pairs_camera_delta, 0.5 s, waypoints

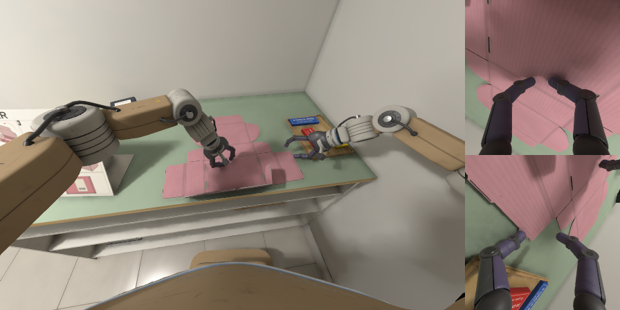R 248 -20 645, -58 24 78, -68 -66 -31, 51, tips 0 -37 146, 0 31 147. L -25 25 631, 29 44 85, -79 62 -6, 21, tips 0 18 144, 0 -20 146. Base. Head -2 51. Camera 527, 0 -63 -78

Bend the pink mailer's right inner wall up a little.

R: position x=-17 y=-15 z=-26 rotation rx=-0.6 ry=-0.8 rz=+0.7 grip=-11 thumb thumb_x=+0 thumb_y=+10 thumb_z=+0 index index_x=+0 index_y=+1 index_z=+0 | L: position x=+0 y=+12 z=+9 rotation rx=-0.3 ry=+0.3 rz=-0.1 grip=+29 thumb thumb_x=+0 thumb_y=+28 thumb_z=+6 index index_x=+0 index_y=+0 index_z=+0 | base forward=+0 left=+0 turn_left=+0.0
